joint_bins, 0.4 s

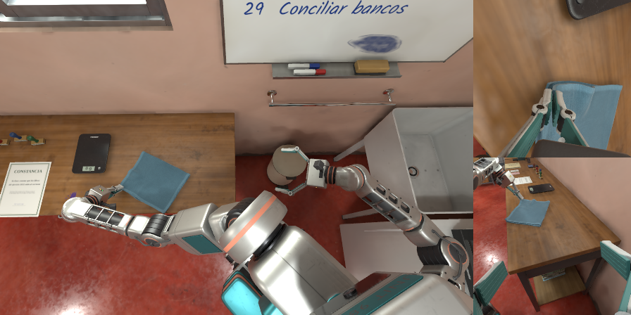R joints 76 -8 -88 87 -81 45 -63, 291 329 1073, -42 77 -48, 82 55 16, 144. L joints -48 29 120 44 93 -111 21, -251 840 836, 42 24 -88, 87 17 46, 2. Torso joints 361. Camera 6 293 1942, 22 21 -95, 70 -72 0

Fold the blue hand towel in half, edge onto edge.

128 128 128 128 128 128 128 255 127 128 129 127 128 129 127 0 128
